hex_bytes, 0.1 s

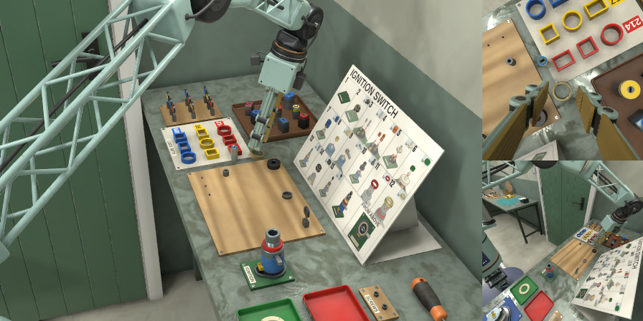R 36 883 1452, -28 96 -4, 32 13 94, 52. Base. Camera 938, -1 55 83, 100 2 0

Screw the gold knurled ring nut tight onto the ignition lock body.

7FD7FE8677E07F5863B4C800800800
